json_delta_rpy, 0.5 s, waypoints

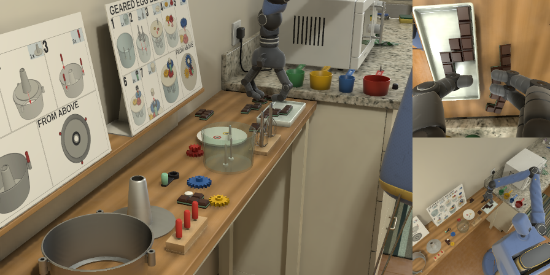R 680 -24 37, 0 0 -100, 96 28 0, 32, tips 0 -27 159, 15 28 160, -15 28 160. Base. Camera -509 1444 638, 66 -66 -36, -71 -71 0

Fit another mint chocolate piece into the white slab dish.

{"arm": {"position": {"x": 80.2, "y": -66.1, "z": -6.9}, "rotation": {"roll": -0.3, "pitch": 0.2, "yaw": -9.3}, "grip": 0.17, "thumb": {"thumb_x": 0.0, "thumb_y": 2.3, "thumb_z": -0.1}, "index": {"index_x": 0.0, "index_y": -3.9, "index_z": 0.0}, "middle": {"middle_x": 0.0, "middle_y": -5.0, "middle_z": 0.0}}}
